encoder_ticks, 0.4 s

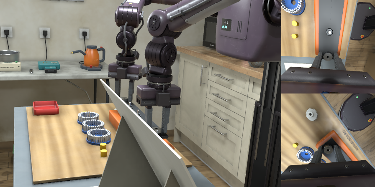R joints 97 35 -111 103 -72 2 103, 461 -140 100, 0 1 -100, -81 58 0, 35. L joints 108 36 -127 105 -61 8 -116, 463 180 98, -1 0 -100, -100 4 1, 35. Torso joints 787. Base. Camera 828 1040 435, -33 -91 -25, -94 33 5
3151,2448,785,3218,1233,2066,3216,35,3281,2455,602,3240,1349,2139,728,35,787,0,0,2048

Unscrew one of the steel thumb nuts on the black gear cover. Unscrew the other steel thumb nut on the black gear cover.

3150,2446,782,3216,1234,2065,3414,17,3282,2454,598,3241,1354,2138,529,18,789,0,0,2048
